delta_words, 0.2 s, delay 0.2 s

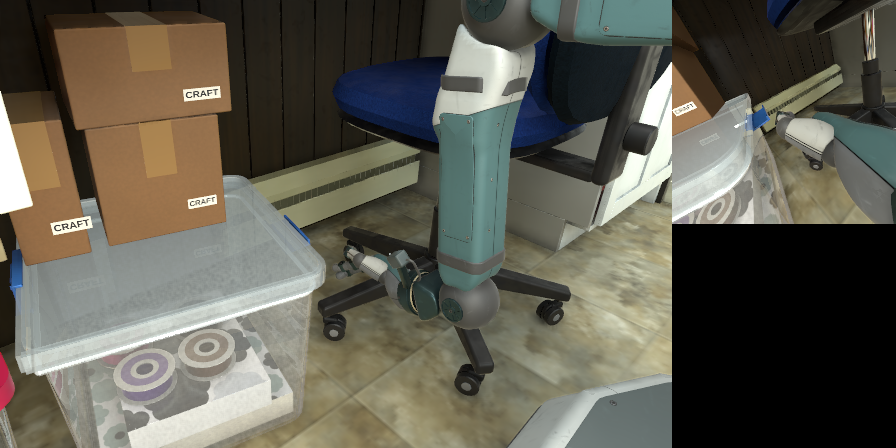R 12 478 664, -87 47 12, 15 3 99, 5, tips 50 86 78, 21 106 124, 4 106 125. Camera 741, 1 48 88, 100 -3 0

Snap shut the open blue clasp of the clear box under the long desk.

R left 8 down 4 away 9 tipnear 2 cw 2 tipleft 5 open 1t500500500i500500500
